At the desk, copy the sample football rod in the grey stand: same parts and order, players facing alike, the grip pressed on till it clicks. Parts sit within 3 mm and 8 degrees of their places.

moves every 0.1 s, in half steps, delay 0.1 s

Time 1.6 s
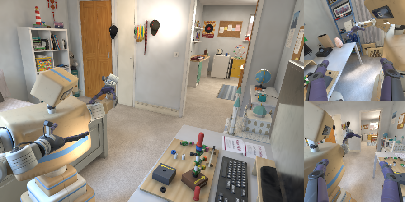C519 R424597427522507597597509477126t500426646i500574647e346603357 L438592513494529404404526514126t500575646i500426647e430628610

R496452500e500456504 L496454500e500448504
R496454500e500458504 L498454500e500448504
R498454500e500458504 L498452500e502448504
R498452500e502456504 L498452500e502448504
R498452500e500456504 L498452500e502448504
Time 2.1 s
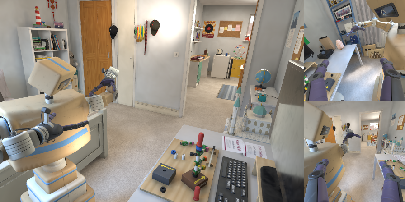C519 R424585427522507597597509477126t500426646i500574647e345592358 L438580513494529404404526514126t500575646i500426647e430614611

R498450502e500454504 L496450500e502446502
R498452500e502456504 L496452500e502448502
R498454500e500456504 L498454500e500450502
R498456500e500458504 L498454500e500452502
R498456500e500458504 L498454500e500452502
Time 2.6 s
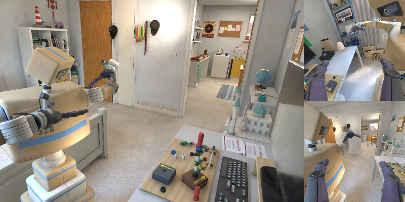C519 R424572427522507597597509477126t500426646i500574647e345579359 L438568513494529404404526514126t500575646i500426647e430601612

R496456500e500460502 L496454500e502452502
R496454500e500458502 L496454500e502452502
R498450500e500454504 L498452500e500450502
R498452500e502456504 L498454500e500450502
R498456500e500460502 L498456500e500454502
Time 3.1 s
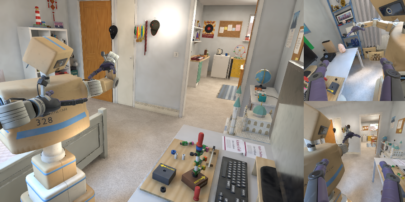C519 R425560427522507597597509477126t500426646i500574647e345568360 L438556513494529404404526514126t500575646i500426647e430588612

R498456500e500458502 L496454500e502452502
R496450500e500454502 L496450500e502448502
R496452500e500456502 L496454500e500450502
R498452500e502456502 L498452500e502450502
R498454500e502456502 L496452502500500500500e500450502
